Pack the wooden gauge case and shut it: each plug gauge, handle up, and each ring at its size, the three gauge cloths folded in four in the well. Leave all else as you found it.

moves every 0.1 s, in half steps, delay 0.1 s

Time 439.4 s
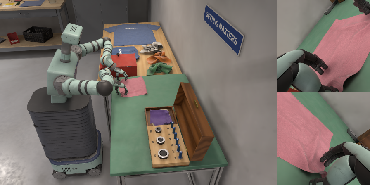C537 R456745570503600500600497501043t513511604i518568606m503567605e441682498 L454746615514599498402514513044t513490605i518432605m503433605e415699694

hold
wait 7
R498492500 L498492500
R498484500 L498484500500498502500
R498476500500498502500 L498476498
R502470500500496502500 L500472500501496504500
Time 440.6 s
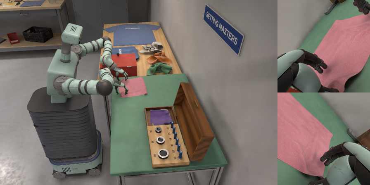C537 R456743570503600500600497501046t513510604i518569605m503568605e441680498 L454744616513599498402513513046t513490604i518431605m503432605e415697693

R508466500500494502500 L504468501501494504500
R513466501500492502500 L511466502501494504500
R517468502500492500500 L515468505501492506500
R521468503500492500500 L518468506500490508500
R525470502500492500500 L520468506499490506500
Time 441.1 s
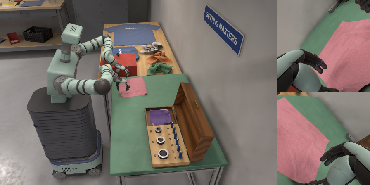C537 R460735570502600500600498508046t513510604i518569605m503568605e438677495 L457736616508600499401508506046t513490604i518431605m503432605e416690692

R527470502500490500500 L522470507501490506500
R527472502500490500500 L522472507501492506500
R523476503500492500500 L520474506501492506500
R519480504500494500500 L515480505501494504500
R515482503500496500500 L511484504498496502500
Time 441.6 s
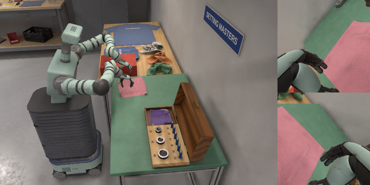C537 R468728571501600500599499516046t513510604i518569605m503568605e437676493 L463729618502600500400502498046t513490604i518431605m503432605e417685690

R506488501500498500500 L507488503498496502500
hold
hold
R498498500
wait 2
R498498500
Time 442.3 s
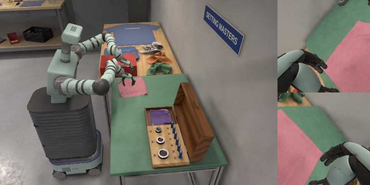C537 R470727572501600500598499517046t513510604i518569605m503568605e437676493 L465728619500600499400500496046t513490604i518431605m503432605e417685689

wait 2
R502504502500498500500 L500502500
R507512503 L504510501502496500500
R511516504 L511516502502494500500
R515520505 L513520501500494498500
R519526504500498500500 L515524503500494498500
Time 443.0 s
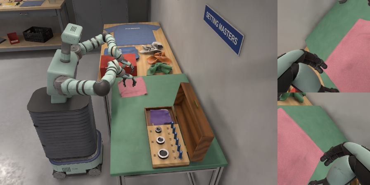C537 R472729572500600500598500518046t513510604i518569605m503568605e438679494 L466730619500600500400500494046t513490604i518431605m503432605e418686689

R520528506 L515526503500492500500
R520528506500498500500 L515528501500492500500
R520528506 L515528501500492500500
R515530505502498498500 L515528501500492500500
R515530503502498498500 L513528501500494498500
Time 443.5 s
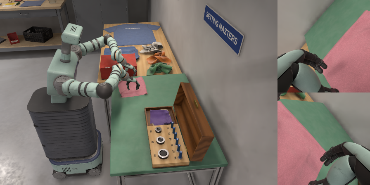C537 R478739574500600500598500520046t513510604i518569605m503568605e441686496 L471739620500600500401500486046t513490604i518431605m503432605e421692686

R511528504 L509526502500496498500
R509524502 L504524501
R504520501 L502520502500498500500
R502516500 L502512500
R500506500 L500506498
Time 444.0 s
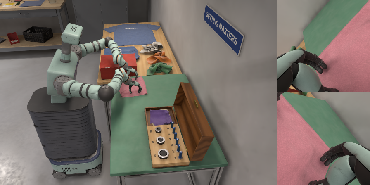C537 R481747575500600500598500521046t513510604i518569605m503568605e442691497 L474747620500600500402500482046t513490604i518431605m503432605e422696685

hold
hold
L498496500
L498496500
hold
hold
R498496498
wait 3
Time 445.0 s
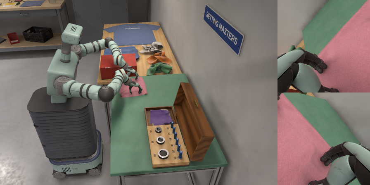C537 R481747575501600500598499521046t513510604i518569605m503568605e442692497 L474747620500600500402500482046t513490604i518431605m503432605e422696685

R498500500 L498500500
R498502498 L498504500
R498504498 L498504498
R498504500 L498506498
R498506500 Lm501500500
hold
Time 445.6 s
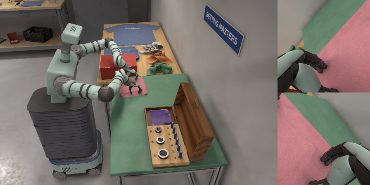C537 R481748575501600500598499521045t512510604i518569605m503568605e442692497 L474748620500600500402500482046t512490604i518431605m503431605e422697685

Lt501500500
hold
R498504500m501500500 L498504500m500500501
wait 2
Rt500506500i500495500m500495500 Lt501495500i500505500m500505500
hold
Lt500495500i500505500
